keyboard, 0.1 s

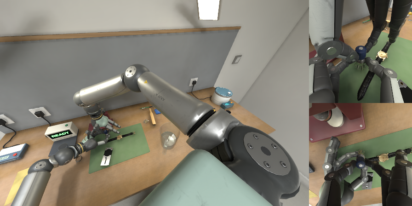R -326 598 390, -1 100 0, 99 1 15, 17, tips 0 -18 144, 23 88 140, 0 17 146, -23 88 141. L -330 631 385, 50 40 77, 82 6 -56, 20, tips 0 19 145, 23 -78 145, 0 -18 146, -23 -78 145. Base. Head -39 41. Camera 667, 0 66 75, 100 0 0

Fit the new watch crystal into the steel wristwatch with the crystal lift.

R> s1 x15 L> x15
